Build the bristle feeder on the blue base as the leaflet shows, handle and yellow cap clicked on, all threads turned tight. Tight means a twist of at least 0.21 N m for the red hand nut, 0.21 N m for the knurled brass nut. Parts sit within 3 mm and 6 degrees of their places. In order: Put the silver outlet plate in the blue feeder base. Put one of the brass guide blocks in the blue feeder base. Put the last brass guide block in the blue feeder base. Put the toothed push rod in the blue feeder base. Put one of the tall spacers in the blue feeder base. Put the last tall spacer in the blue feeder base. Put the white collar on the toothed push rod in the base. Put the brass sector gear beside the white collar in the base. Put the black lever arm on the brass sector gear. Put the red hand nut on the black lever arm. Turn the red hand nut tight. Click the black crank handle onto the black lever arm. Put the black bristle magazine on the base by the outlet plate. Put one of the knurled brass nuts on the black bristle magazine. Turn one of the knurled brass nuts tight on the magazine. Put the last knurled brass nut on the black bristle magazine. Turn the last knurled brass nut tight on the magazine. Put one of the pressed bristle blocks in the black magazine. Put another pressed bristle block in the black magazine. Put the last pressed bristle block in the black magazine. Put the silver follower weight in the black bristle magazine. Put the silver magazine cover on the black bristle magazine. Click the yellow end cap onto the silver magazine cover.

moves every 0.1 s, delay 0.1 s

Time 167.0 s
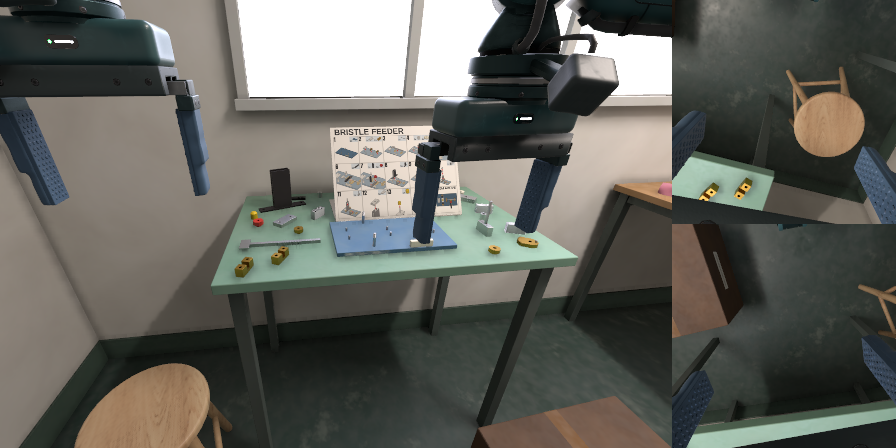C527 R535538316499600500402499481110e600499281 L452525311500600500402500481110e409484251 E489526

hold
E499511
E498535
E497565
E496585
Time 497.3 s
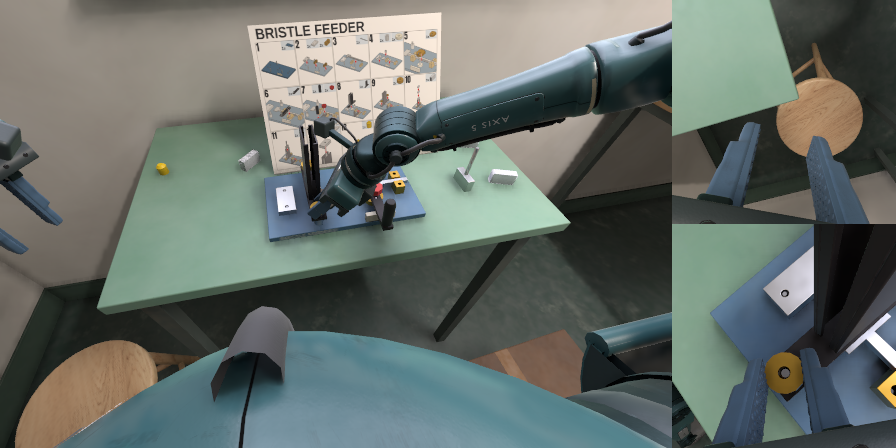C550 R489602343446582519535501594025e585525316 L406572304500600500468500405036e369520239 E488550

R500499501501533501500
R500498502501537501500
R500498502501540501500e473512511
R500498502501542501500
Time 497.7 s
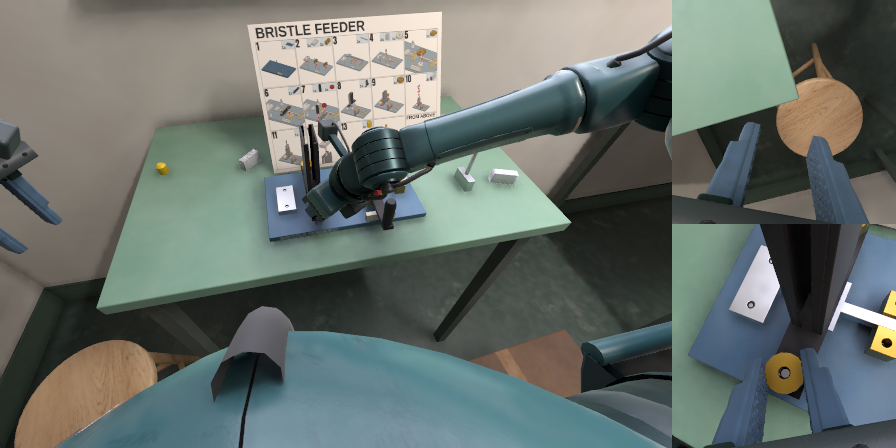C550 R489602343461582542574501568025e582531318 L406572304500600500468500405036e369520239 E488550

R501498501501542501500e460506511
R501498501501541501500
R501498501501541501500
R501498501501541501500e460509504
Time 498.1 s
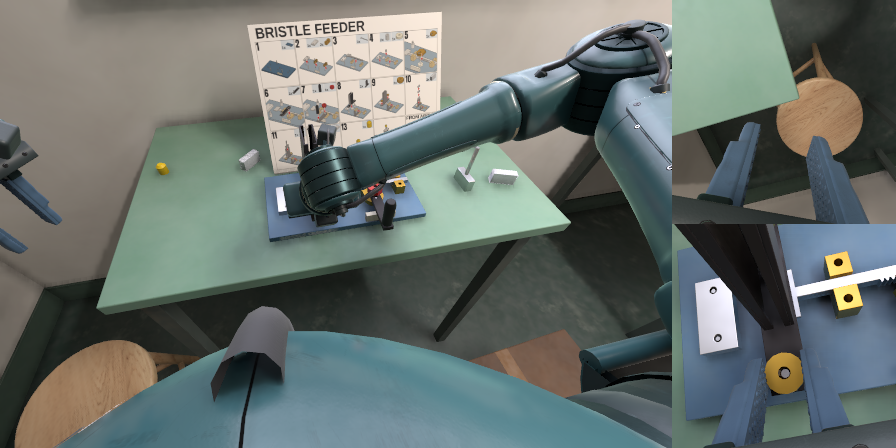C550 R490602343491582557599500515025e566534322 L406572304500600500468500405036e369520239 E488550

R501498500501541501500
R501498500502541501500
R501498500501541501500e464504498
R501498499501540501510e466493497
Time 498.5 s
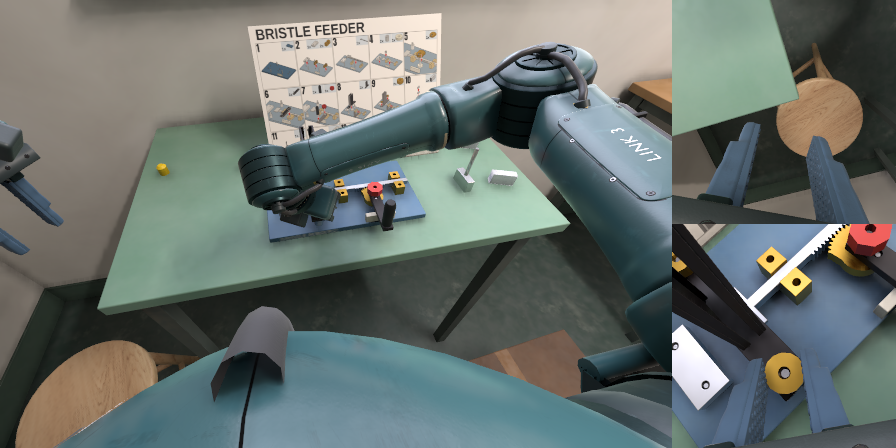C550 R490603343524582552591500458025e550539323 L406573304500600500468500405036e369520239 E488550

R500498499502528501500
R500499500501513500500
hold
R500500500500499500500
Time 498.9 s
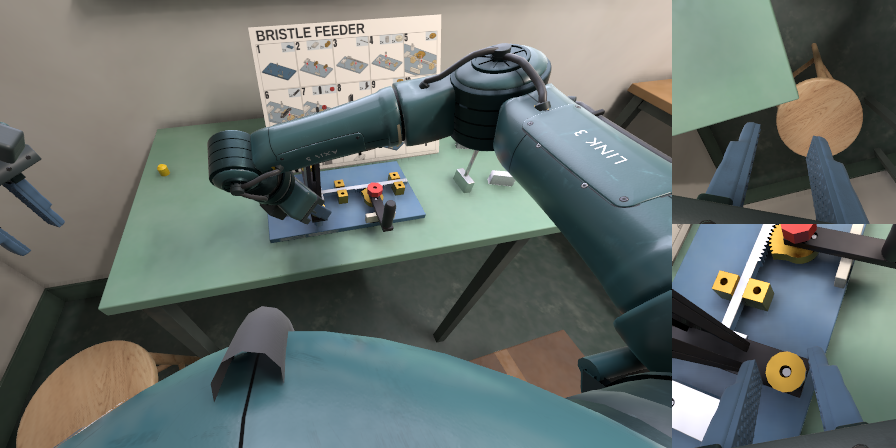C550 R491603343543581539567501426035e540539322 L406573304500600500468500405036e369520239 E488550

R499500500501486500500
R499499501500471500500
R499499501500461500500
R499500501500459500500e534485502
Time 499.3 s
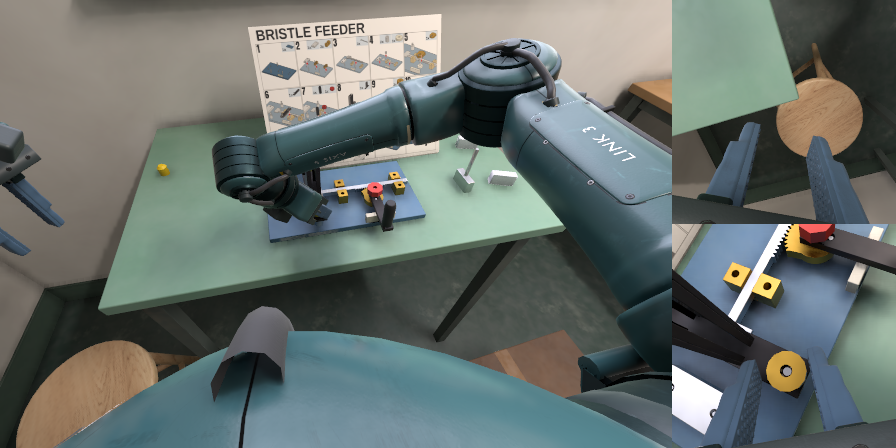C550 R490603343534581547580501440035e544537323 L406573304500600500468500405036e369520239 E488550

R498500501500459500500
R498500501499459500500
R498500500499459500500e540490496
R498500499500459500500
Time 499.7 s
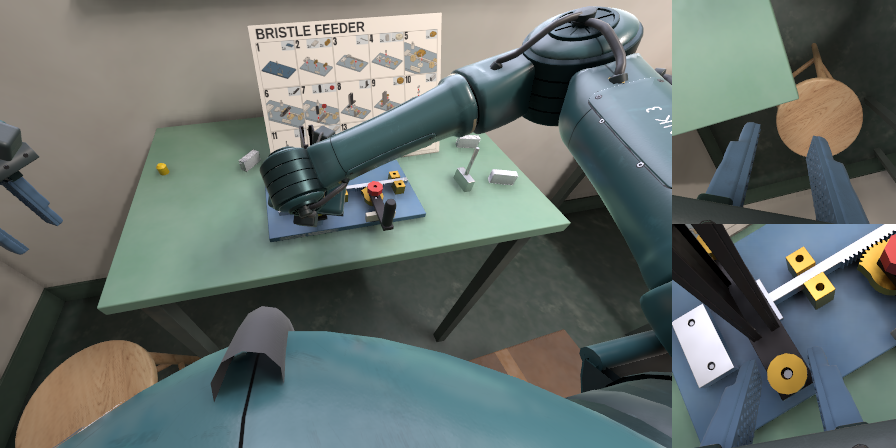C550 R490602343498582558600501502035e563530323 L406573304500600500468500405036e369520239 E488550

R498500499500459500500
R499500499500460499500e538492490
R498501499500459499500
R498501498499459500500e526486489
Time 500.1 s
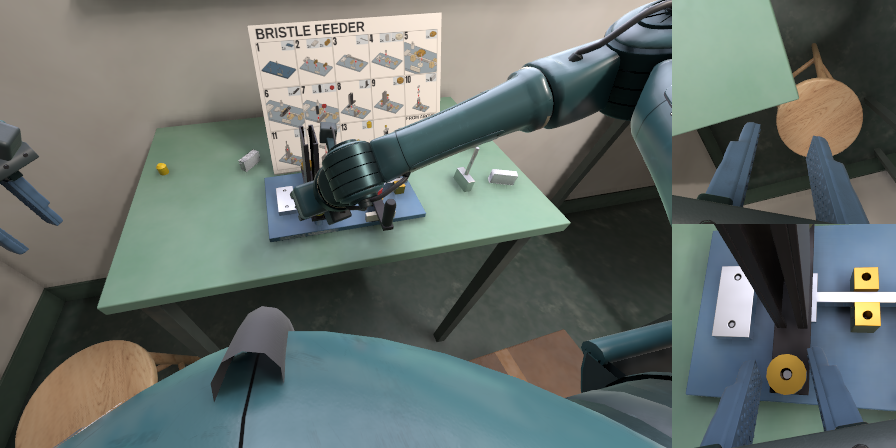C550 R489602343470581550586501551035e575528320 L406572304500600500468500405036e369520239 E488550

R499501499499464500500
R499500498500471500500e505479494
R499500498500474500500
R499500499500476500500e498489498
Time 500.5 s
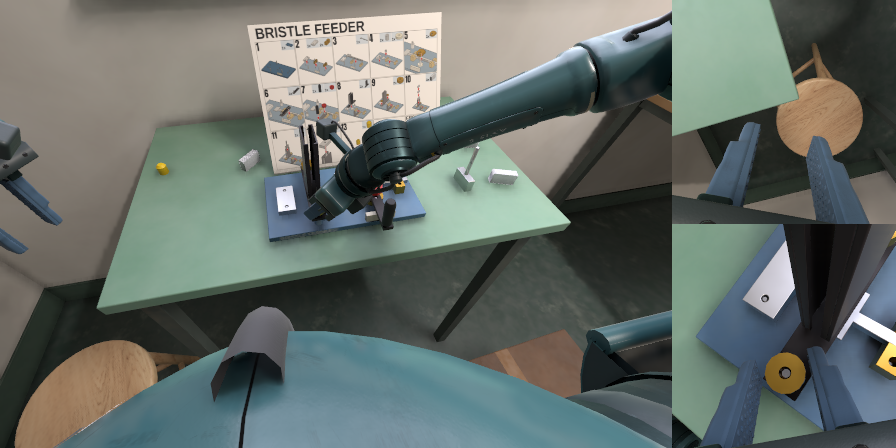C550 R489602342450582528550501586035e582521316 L406572304500600500468500405036e369520239 E488550

R499500500500477500500e508512500
R500501499500477499500e515531501
R501501499500477499465e516537500
R501500499500484500500
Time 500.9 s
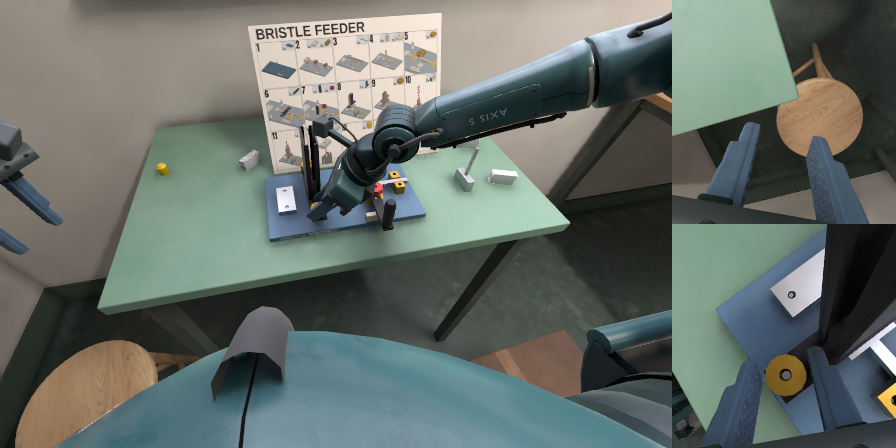C550 R488602343443581511520501598035e585524316 L406573304500600500468500405036e369520239 E488550

R500500499
R499499499500498500500
hold
R499499500500507500500
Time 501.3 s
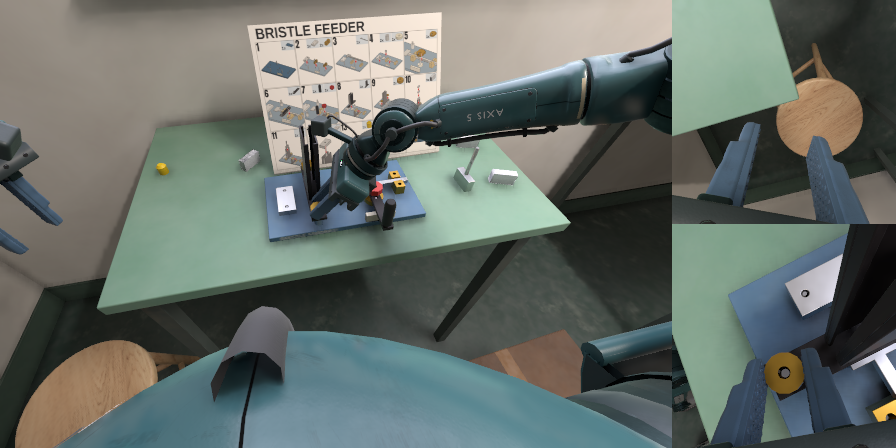C550 R488602342442582502505501600026e587531316 L406573304500600500468500405036e369520239 E488550

R499500500500517500500e493479500
R500500501500524500500e495478499
R500500500500526500500e498495500
R500499501500528501500e502511501
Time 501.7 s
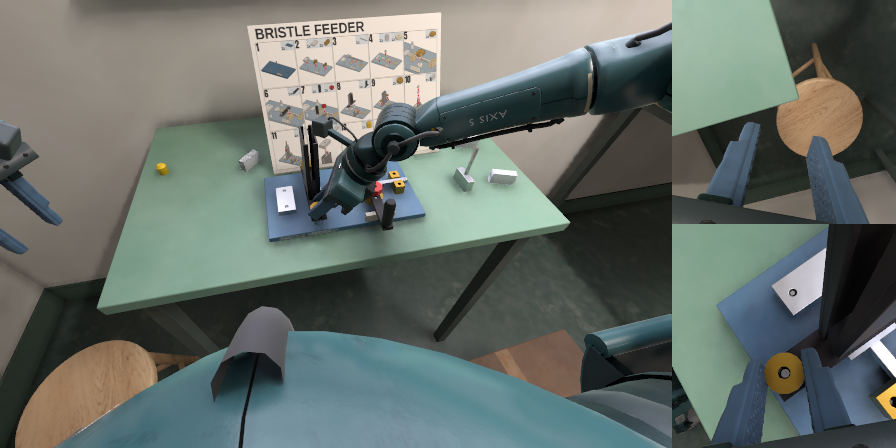C550 R488602343444582514525501597026e585525316 L406572304500600500468500405036e369520239 E488550

R500499501500529501500
R500499501500533501500
R500498501500537501500
R500498502501540501500e473511511
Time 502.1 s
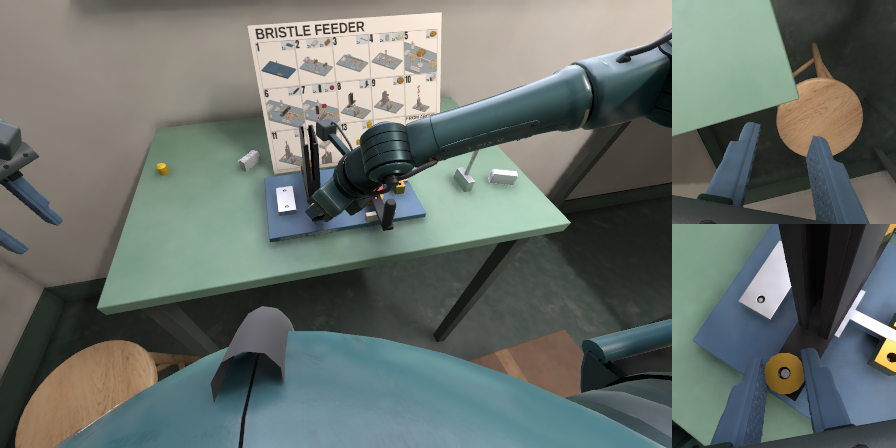C550 R489602343455582536563501578026e584530317 L406573304500600500468500405036e369520239 E488550

R501498501501541501500
R501498501501541502500e461508510
R501498501500541502500
R501498501500541501500
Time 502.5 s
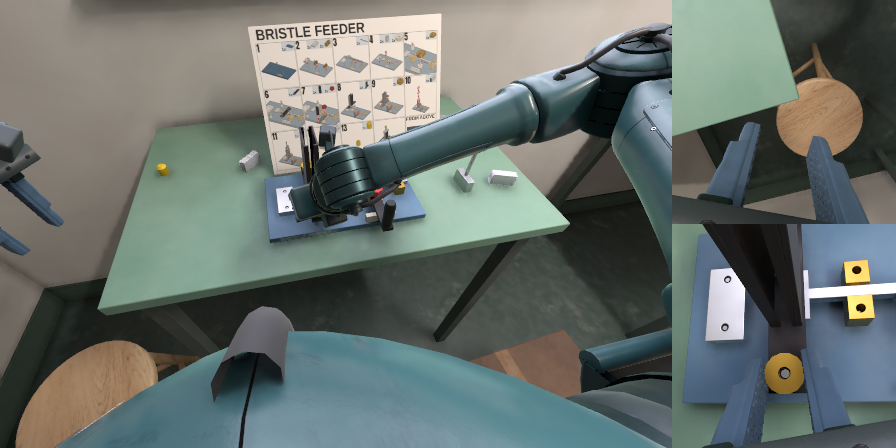C550 R490603343482582555595500531026e571534321 L406573304500600500468500405036e369520239 E488550

R501498500501541501500
R501498500501541501500e461508502
R501498500501541501500
R501498500501541501500e464504498
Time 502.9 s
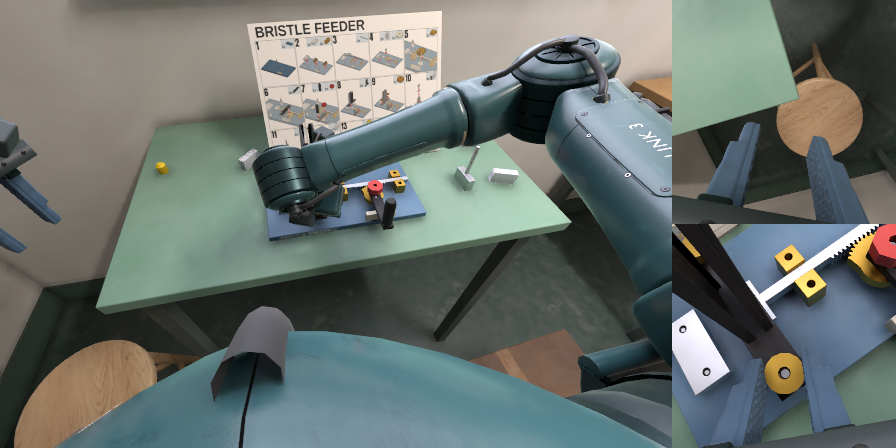C550 R490602343515582556596500473026e554538323 L406572304500600500468500405036e369520239 E488550

R501498499501541501500e466495497
R500498499501529501500
R500498500501513500500
R499498500
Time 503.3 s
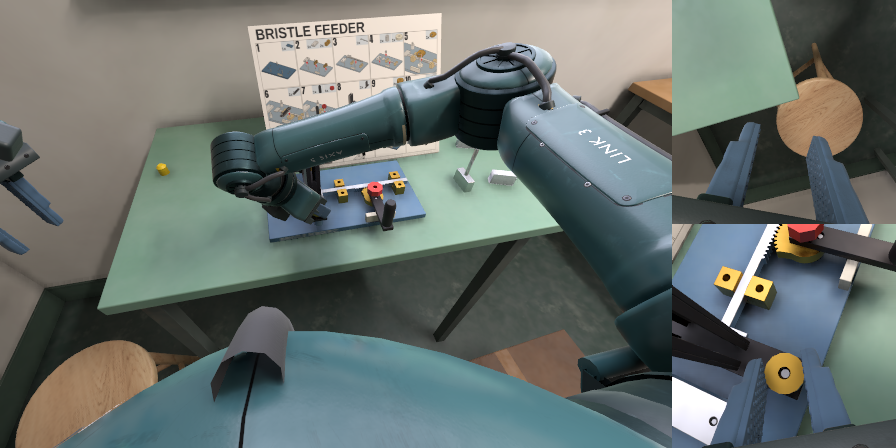C550 R491603343542582540569500428026e541539322 L406573304500600500468500405036e369520239 E488550

hold
R499498500501500500510
R499498500501500500509
hold
